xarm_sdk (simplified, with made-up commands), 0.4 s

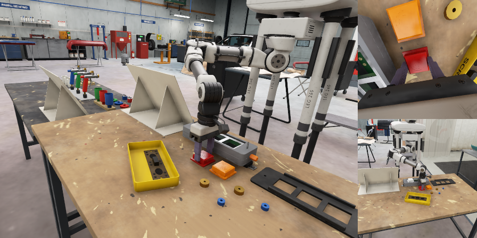R 713 42 31, 0 0 -100, 100 2 0, 51. Base. Camera 1222 463 407, -63 -69 -36, -75 65 6
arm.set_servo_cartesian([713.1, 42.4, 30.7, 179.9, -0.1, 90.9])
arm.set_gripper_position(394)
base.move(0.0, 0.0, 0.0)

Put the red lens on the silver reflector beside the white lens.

arm.set_servo_cartesian([713.2, 42.5, 65.3, 179.8, 0.0, 91.0])
arm.set_gripper_position(348)
base.move(0.0, -0.1, 0.0)
